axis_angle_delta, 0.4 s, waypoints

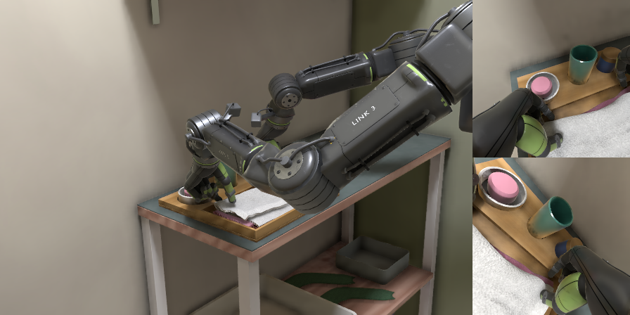R 588 30 42, -25 -18 -95, 97 2 -25, 13, tips 15 28 124, 15 68 125, 7 44 72, -10 41 62, -22 40 57. L 575 217 43, -23 -43 -87, -97 -2 26, 14, tips 15 -26 124, 15 -67 125, 6 -43 74, -10 -41 64, -22 -40 58. Base. Camera -268 1046 544, 66 -68 -33, -73 -69 -4

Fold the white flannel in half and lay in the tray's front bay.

right position: 0.0 0.0 3.5; rotation: 0.09 -1.00 0.03 0.3; gripper: 2.9; thumb: 0.0 -1.1 0.0; index: -0.1 0.9 0.0; middle: 0.0 0.0 0.1; ring: 0.0 0.0 0.3; little: 0.0 0.0 0.2
left position: 0.0 0.0 3.5; rotation: 0.08 -0.90 0.44 0.3; gripper: 2.9; thumb: 0.0 1.0 0.0; index: 0.0 -1.0 0.0; middle: 0.0 0.0 0.1; ring: 0.0 0.0 0.1; little: 0.0 0.0 0.1
base: 0.0 0.0 0.0
